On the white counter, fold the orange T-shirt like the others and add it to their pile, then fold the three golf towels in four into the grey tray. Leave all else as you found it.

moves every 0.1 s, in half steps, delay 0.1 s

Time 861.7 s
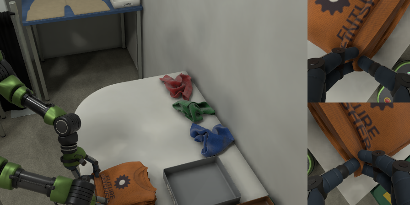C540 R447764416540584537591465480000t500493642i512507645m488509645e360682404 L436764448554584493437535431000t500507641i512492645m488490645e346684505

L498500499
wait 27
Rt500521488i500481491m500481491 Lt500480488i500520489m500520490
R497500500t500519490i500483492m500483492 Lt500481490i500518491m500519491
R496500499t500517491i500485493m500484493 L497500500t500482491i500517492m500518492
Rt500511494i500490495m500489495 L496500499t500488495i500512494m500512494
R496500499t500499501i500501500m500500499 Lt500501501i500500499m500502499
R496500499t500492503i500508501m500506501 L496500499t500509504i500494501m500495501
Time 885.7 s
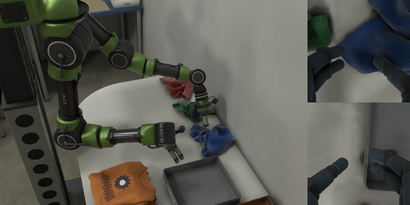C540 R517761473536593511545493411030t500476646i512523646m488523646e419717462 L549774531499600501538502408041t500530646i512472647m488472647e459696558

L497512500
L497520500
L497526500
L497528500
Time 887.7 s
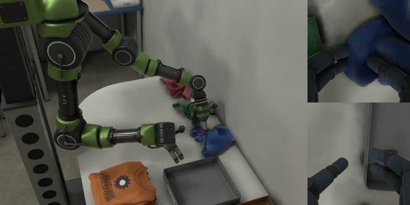C540 R517761473536593511545493411030t500476646i512523646m488523646e419717462 L549782531499600501538501408018t500517642i512482644m488481644e464691557

Lt500501502i500502501m500502501
Lt500505504i500498502m500498502
Li500498502m500498502
Lt500504502i500497502m500497502
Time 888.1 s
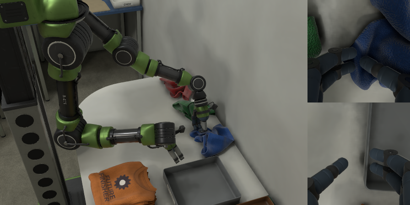C540 R517761473536593511545493411030t500476646i512523646m488523646e419717462 L549783530499600501538502408005t500510641i512489643m488488643e464691557

Lt500507502i500494502m500494502
L497500500t500510503i500491502m500491502
Lt500511503i500490502m500490502
Lt500509502i500491502m500491502
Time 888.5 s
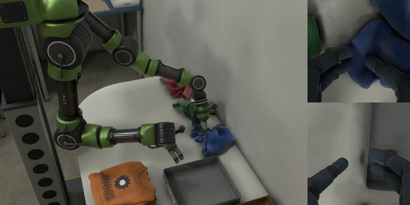C540 R517761473536593511545493411030t500476646i512523646m488523646e419717462 L549782530499600501538502408016t500517644i512484645m488484645e464691557

Lt500508501i500492501m500493501
Lt500507501m500494501
hold
Lt500498500i500502500m500502500
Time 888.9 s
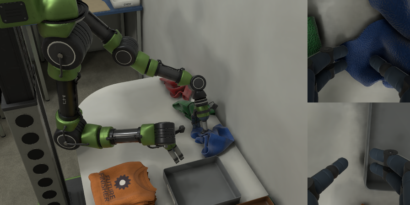C540 R517761473536593511545493411030t500476646i512523646m488523646e419717462 L549782530499600501538502408032t500525645i512476646m488476647e464691557

Lt500489497i500509498m500509498
Lt500481494i500515496m500515496
Lt500480492i500516495m500516495
Lt500490497i500509498m500509498
Lt500500501i500502500m500502500
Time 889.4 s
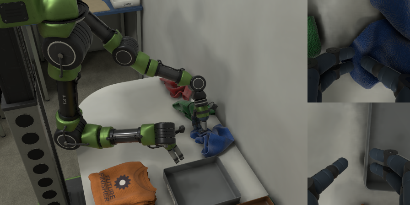C540 R517761473536593511545493411030t500476646i512523646m488523646e419717462 L549783530499600502538502408003t500508640i512488643m488489643e465691557

Lt500504504i500499502m500499502
L497498500t500506503i500496502m500496502
Lt500510504i500492503m500492503
Lt500512504i500490503m500490503
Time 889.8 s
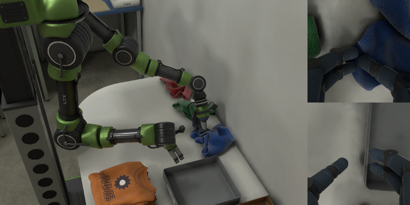C540 R517761473536593511545493411030t500476646i512523646m488523646e419717462 L549783530499600502538502408001t500509642i512490644m488490644e464691557

L497500500t500511503i500491502m500491502
Lt500509502i500492502m500492502
Lt500508502i500493502m500492502
Lt500508502
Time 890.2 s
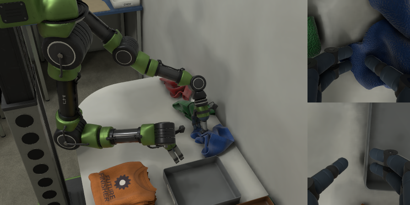C540 R517761473536593511545493411030t500476646i512523646m488523646e419717462 L549782530499600501538502408018t500518645i512482646m488483646e465691557

Lt500504501i500497501m500497501
Lt500497499i500502499m500502499
Lt500492497i500506498m500506498
Lt500489496i500509497m500509497
Lt500488495i500510497m500510497
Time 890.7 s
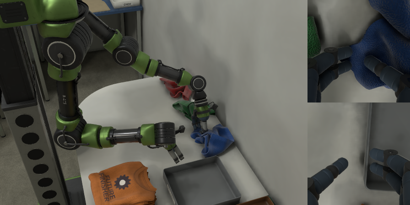C540 R517761473536593511545493411030t500476646i512523646m488523646e419717462 L549782530499600501538502408017t500516644i512483645m488483645e465691557

L497500500t500485493i500513495m500513495
Lt500487494i500512496m500512496
L498498499t500492497i500508498m500508498
Lt500498501i500503500m500504500
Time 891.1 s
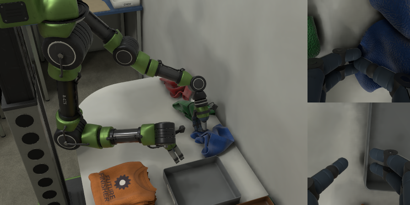C540 R517761473536593511545493411030t500476646i512523646m488523646e419717462 L549783530499600502538502408000t500502638i512495642m488494642e465691557

hold
Lt500499501i500502500m500502500
Lt500497500i500503500m500504500
Lt500498500m500503500
Lt500495498i500505498m500506498
Lt500496499i500504499m500505498
Lt500489494i500510496m500511495
Lt500481488i500517492m500517491
Lt500480487i500517491m500518490
